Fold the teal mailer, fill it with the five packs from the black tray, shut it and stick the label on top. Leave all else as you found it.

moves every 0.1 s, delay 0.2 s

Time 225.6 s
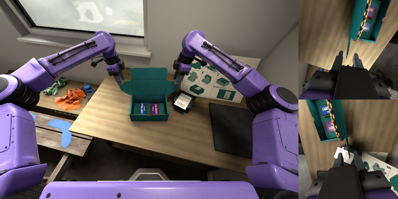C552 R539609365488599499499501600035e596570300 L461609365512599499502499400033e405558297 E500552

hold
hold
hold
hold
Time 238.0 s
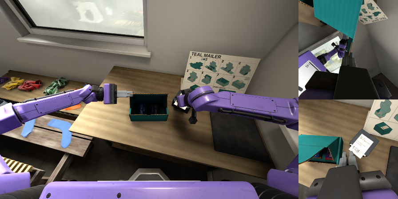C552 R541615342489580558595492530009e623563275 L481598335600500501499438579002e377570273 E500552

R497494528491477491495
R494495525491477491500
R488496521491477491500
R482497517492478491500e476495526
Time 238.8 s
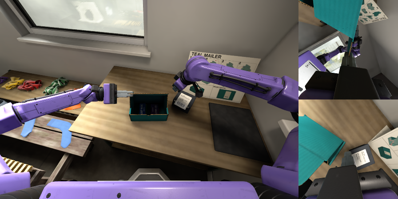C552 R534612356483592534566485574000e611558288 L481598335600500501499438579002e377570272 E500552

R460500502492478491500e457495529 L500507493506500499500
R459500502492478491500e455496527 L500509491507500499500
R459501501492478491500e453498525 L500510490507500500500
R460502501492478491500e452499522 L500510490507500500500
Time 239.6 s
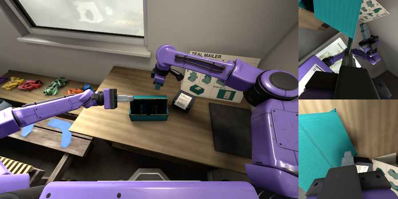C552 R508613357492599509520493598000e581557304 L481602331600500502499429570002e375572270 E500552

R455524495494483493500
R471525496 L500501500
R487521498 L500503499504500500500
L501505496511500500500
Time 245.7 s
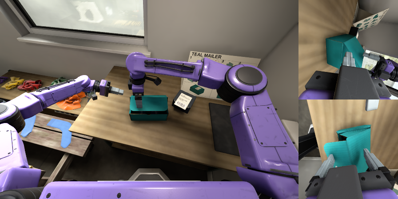C552 R488614340500600500499500600094e565555306 L460627366591541501541409498000e391574290 E500552

L549531525500499521500
L554529513500499517500
L555524499
L548517491
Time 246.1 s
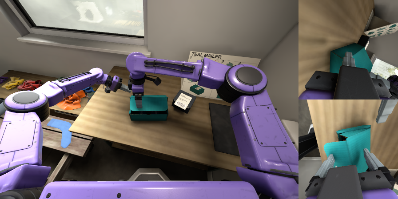C552 R488615340500600500499500600094e565555306 L473637375579561500561421501000e407573300 E500552

L534510489
L519506492
hold
hold
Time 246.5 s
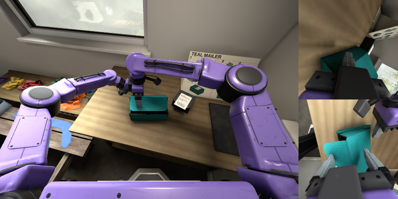C552 R488614340500600500499500600094e565555306 L486641373577564501564423501000e412572302 E500552

L501500500
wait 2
L501500495500501500500
R500501500 L501500491
R500505502
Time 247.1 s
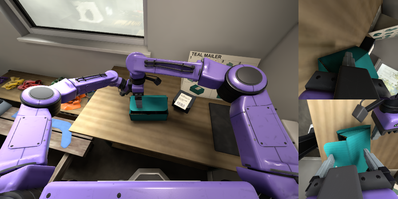C552 R488614340500600500499500600094e565555306 L487641372577564501564423501000e412572302 E500552

R499509504500501500500 L500499494
R499513506 L500499498
R499515508e496512503
R500515510
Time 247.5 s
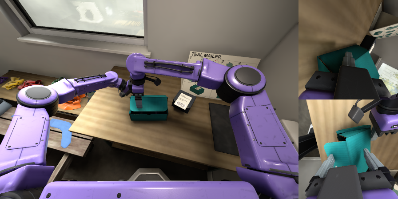C552 R488617340500600499500501600094e565556307 L487641370577564500564423500000e411571302 E500552

R500514510
R500514510
R500515509501500500494
R500516506
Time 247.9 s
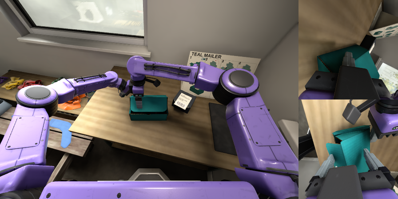C552 R488621343500600499500501600094e564559307 L487641370577564500564423500000e411571302 E500552

R500517504501500500491
R500517501
R500517498
R500516495
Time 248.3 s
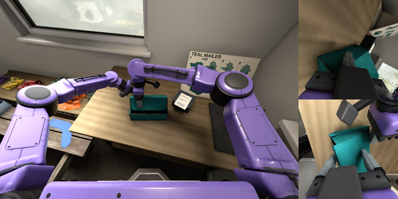C552 R488626345500600499500501600082e563562308 L487641370577564500564423500000e411571302 E500552

R500515494e503508501
R500514494500500500497
hold
hold
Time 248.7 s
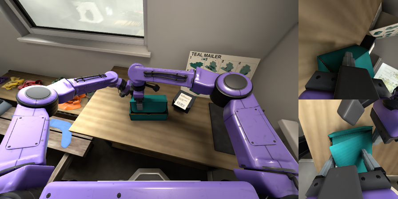C552 R488629343500600501500499600080e564563308 L487641370577564500564423500000e411571302 E500552

hold
hold
R500507496497500500500
R500509493496500500510
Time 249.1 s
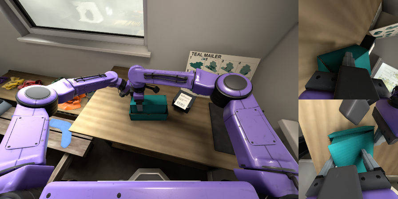C552 R488630343500600502500498600080e564563308 L487641370577564500564423500000e411571302 E500552

R499513490493500500500
R499515491491500500514
R499515493490500500500
R500516495491500500500
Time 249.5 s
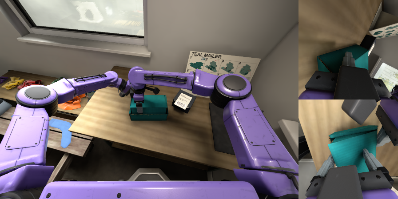C552 R488632341500600498500502600094e563565308 L487641370577564500564423500000e411571302 E500552

R500512497
hold
hold
hold
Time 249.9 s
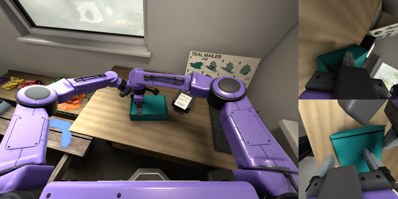C552 R488636340500600491500509600094e562567308 L487641370577564500564423501000e411571302 E500552

R500500498 L491494505
R500493498 L481487509
R504479498500500500500e507490499 L473479511
R511465499503500500491e515482498 L472475509
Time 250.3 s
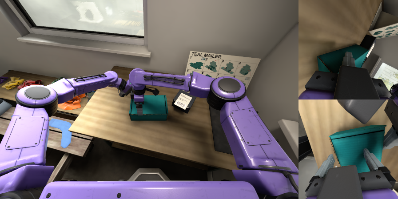C552 R488635340500600491500509600094e562567308 L485640371577564500564423501000e410570302 E500552

R525462500509500500500e533476495 L473472506
R538468500515500500470e548476491 L474471505
R548477501519500500500e557478487 L475472504
R548482501520500500468e557483484 L477475504
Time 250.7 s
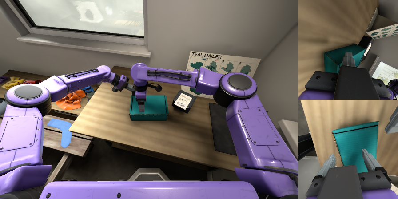C552 R494625340500600499500501600056e571561307 L476632373577564500564423501000e407567300 E500552

R536487501515500500500 L483481503
L489488502
hold
R501500500
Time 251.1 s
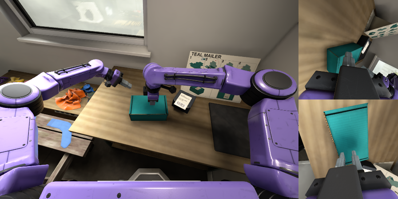C552 R506620340499599517500483599024e585556303 L470624375577564500564423501000e404564298 E500552

L499500500
hold
hold
hold
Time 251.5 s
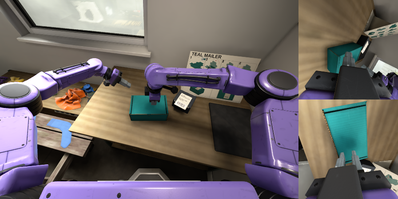C552 R507620340500598517500483598024e586556303 L469624374577564500564423501000e404564298 E500552

hold
B499500499
B490500489
B475501472
L502498498 B459502454
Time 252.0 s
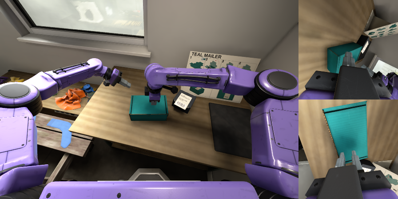C552 R507620340500598517500483598024e586556301 L469624374577564500564423501000e404564297 E500552

R504497494 L504495495 B450502444
L504495495 B449502445
B458502453
B474501471
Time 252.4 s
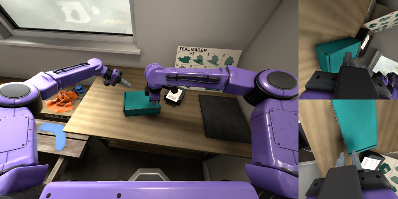C552 R507620340499598517500483598024e587556299 L469624375577564500564423500000e405564298 E500552

R497503505 L497504505
R497503505 L496504505
hold
R499499500 L499500499
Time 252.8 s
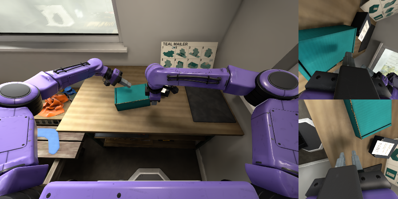C552 R507620340499598518500482598024e585556303 L469624375577564500564423500000e404564299 E500552

hold
hold
hold
hold
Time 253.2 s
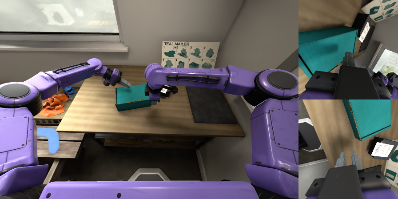C552 R507620340500598518500482598024e585556303 L469624375577564500564423500000e404564298 E500552

hold
hold
hold
hold
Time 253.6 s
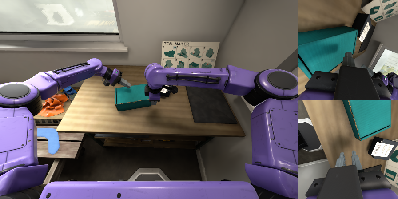C552 R507620340500598517500483598024e586556303 L469624374577564500564423501000e404564298 E500552

hold
R501502506505501499500 L498500500505505503500
R502503512509502499500 L497499500511510505500
R504505517513502499500 L496499500516514507500
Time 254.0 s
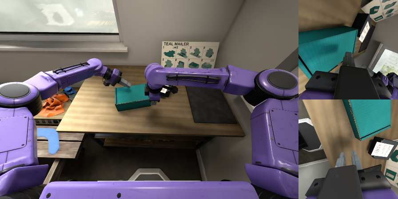C552 R507620340500598517500483598024e585556303 L469624374577564500564423501000e404564298 E500552

R504505519515502499500 L495499500518516508500
R504505520515502498500 L495499500518516508500
R504504519515502498500e500503501 L495499500518516509500
R504504519515503498500 L495499500517516509500
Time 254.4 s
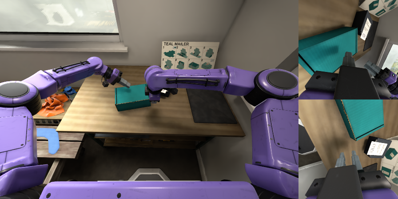C552 R508622345501595531502469595024e585555303 L468624375572570500568430479000e404562298 E500552

R504505518515503499500 L495499500518516509500
R505504517516503499500 L495499500517517509500
R505504517516502498500 L495500501518516508500
R505503516516502498500 L495499501518516508500
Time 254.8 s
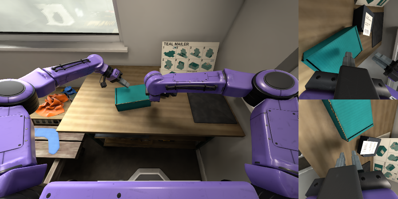C552 R509623352504589546504454589024e585557303 L466624375565576502568443454000e404560297 E500552

R504503515515502498500 L495499501518516508500
R504504514515502498500e497505502 L495499501518516509500
R505504514515502498500e497506502 L495499501517516509500
R505504513515503498500e498506502 L495498502517516509500
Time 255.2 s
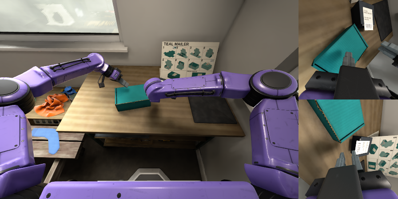C552 R510625357507580560505440580024e584557303 L465624375558581507562461432000e402558296 E500552

R506503513515503499500e497505502 L495498502517516508500
R505503511515503499500e495506503 L495498502518516508500
R505503510515502499500 L495498501518516508500
R505504509515502498500 L495498501518516509500
